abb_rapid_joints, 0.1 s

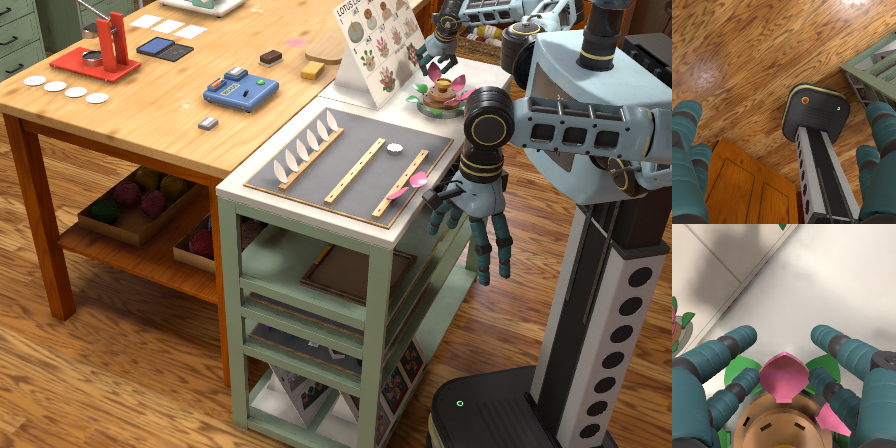R joints 84 140 -104 96 -113 55 -33, 58 -760 947, -2 -47 -88, -100 1 2, 37, tips 19 -27 131, 19 27 131, -19 27 131, -19 -27 131. L joints -15 127 26 99 -53 91 -53, 430 348 1190, 0 0 -100, 24 -97 0, 112, tips 19 66 131, 19 -66 131, -19 -66 131, -19 66 131. Torso joints 737. Base. Camera 876 1212 1918, -22 -78 -59, -97 25 3
T_ROB_R: MoveAbsJ [84.1,140.1,-104.5,96.5,-112.8,54.6,-32.8], vmax, fine, tool0;
T_ROB_R: g_MoveTo 37.2;
T_ROB_R: Set_thumb [18.6,-26.6,131.1];
T_ROB_R: Set_index [18.6,26.8,131.1];
T_ROB_R: Set_middle [-18.6,27.0,131.3];
T_ROB_R: Set_ring [-18.6,-27.1,131.4];
T_ROB_L: MoveAbsJ [-15.1,127.4,26.2,98.7,-53.2,90.7,-53.1], vmax, fine, tool0;
T_ROB_L: g_MoveTo 111.7;
T_ROB_L: Set_thumb [18.6,66.1,131.0];
T_ROB_L: Set_index [18.6,-66.1,131.0];
T_ROB_L: Set_middle [-18.6,-66.1,131.0];
T_ROB_L: Set_ring [-18.6,66.1,131.0];
Set_torso [737.0];
Set_base [0.0,0.0,0.0];

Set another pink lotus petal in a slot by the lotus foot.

T_ROB_R: MoveAbsJ [84.0,140.7,-105.4,98.0,-113.8,54.1,-31.3], vmax, fine, tool0;
T_ROB_R: g_MoveTo 37.7;
T_ROB_R: Set_thumb [18.6,-27.1,130.7];
T_ROB_R: Set_index [18.6,27.0,130.5];
T_ROB_R: Set_middle [-18.6,21.8,130.4];
T_ROB_R: Set_ring [-18.6,-22.2,129.9];
Set_base [-0.1,-0.1,0.0];
